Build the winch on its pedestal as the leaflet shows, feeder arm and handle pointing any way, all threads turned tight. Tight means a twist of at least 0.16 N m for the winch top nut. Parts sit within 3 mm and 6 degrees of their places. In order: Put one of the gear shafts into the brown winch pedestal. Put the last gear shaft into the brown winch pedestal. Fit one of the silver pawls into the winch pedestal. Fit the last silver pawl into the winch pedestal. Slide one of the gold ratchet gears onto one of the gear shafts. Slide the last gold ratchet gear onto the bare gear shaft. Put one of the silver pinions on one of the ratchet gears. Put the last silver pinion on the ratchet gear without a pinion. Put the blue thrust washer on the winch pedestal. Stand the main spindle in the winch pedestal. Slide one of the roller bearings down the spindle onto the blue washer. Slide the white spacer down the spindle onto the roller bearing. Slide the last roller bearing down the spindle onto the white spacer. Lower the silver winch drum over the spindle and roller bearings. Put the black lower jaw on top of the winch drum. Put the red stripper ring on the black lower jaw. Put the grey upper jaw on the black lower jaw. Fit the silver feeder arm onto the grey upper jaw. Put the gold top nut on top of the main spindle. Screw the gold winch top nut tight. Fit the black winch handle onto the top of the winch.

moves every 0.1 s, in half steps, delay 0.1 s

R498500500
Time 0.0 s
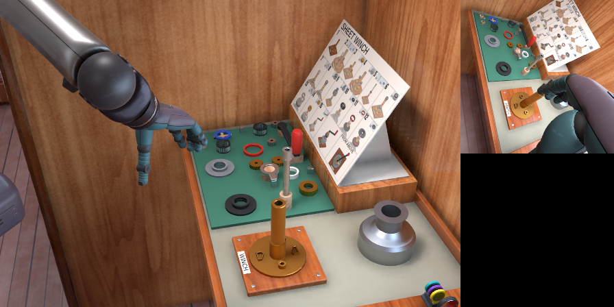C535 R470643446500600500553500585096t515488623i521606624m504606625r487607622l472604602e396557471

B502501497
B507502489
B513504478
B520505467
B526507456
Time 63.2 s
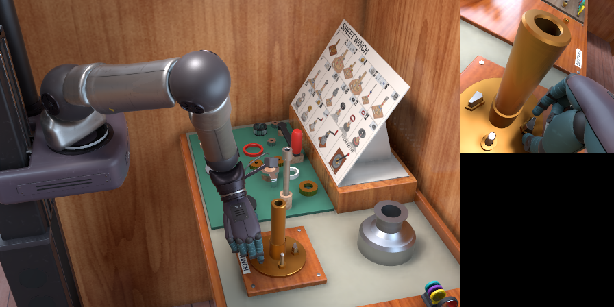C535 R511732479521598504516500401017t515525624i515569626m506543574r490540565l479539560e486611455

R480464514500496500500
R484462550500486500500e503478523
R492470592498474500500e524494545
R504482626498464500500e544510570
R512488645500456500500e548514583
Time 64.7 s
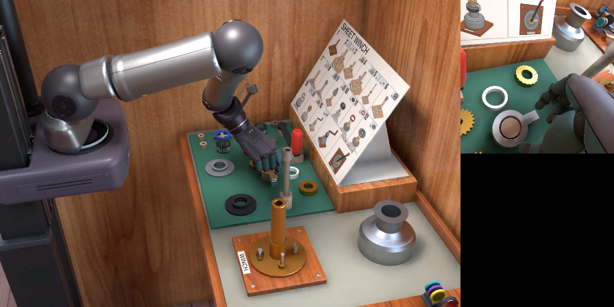C535 R520727556513598515577500437032t515515624i515579626m506543574r490540566l479539560e501616498

R535510593
R526506566
R514502536
R506500515
hold
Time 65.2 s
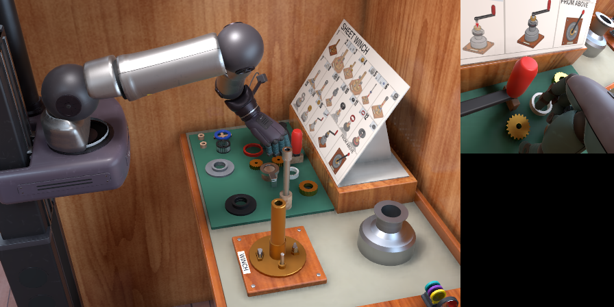C535 R527729573513598515578500437032t515515624i515579626m506543574r490540566l479539560e502623513

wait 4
R499498496
hold
R499498496
hold
hold
R502512500
R503524504
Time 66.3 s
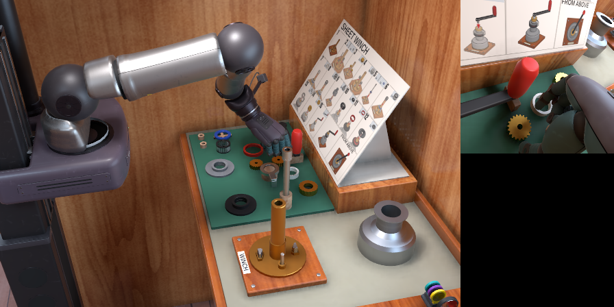C535 R527729573513598516578500437032t515515624i515579626m506543574r490540566l479539560e502624512

R505532507502498500500
R503530506
R503526504
R501522504
hold
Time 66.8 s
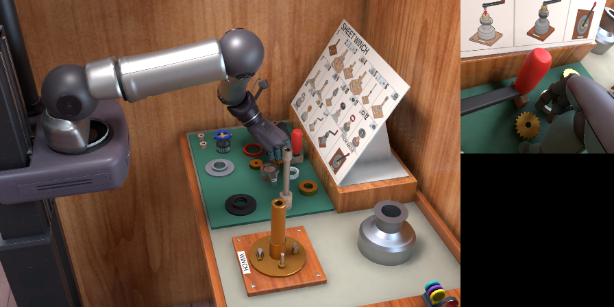C535 R528736574513598516578500438032t515515624i515579626m506543574r490540566l479539560e503628515

hold
hold
Rt500506500i500495500
hold
Ri500494500
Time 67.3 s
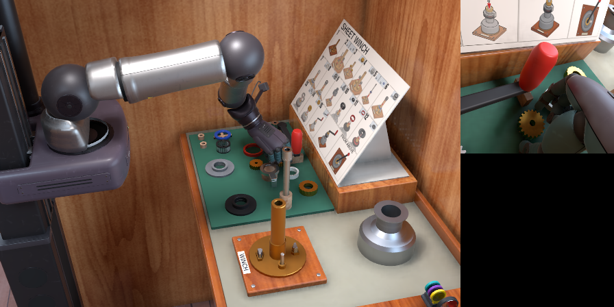C535 R528737575513598516578500438028t515517625i515576626m506543574r490540566l479539560e503629515

Rt500504500i500494500
Rt500504500i500494500
Rt500504500i500494500
Rt500502499i500496499
Rt501507499i501492498m500500498r500500499l500500499
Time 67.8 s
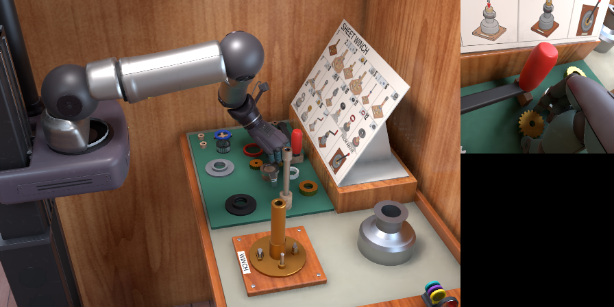C535 R528737575513598516578500438021t515521625i515570626m506543574r490540566l479539560e503629515

Rt501512498i502488497m500500497r500500497l501500497
Rt501514497i502487497m500500497
Rt501514497i502486497m500500497r500500497l501501497
Ri501486497m500500497r500500497l501501497
Rm500500497r500500497
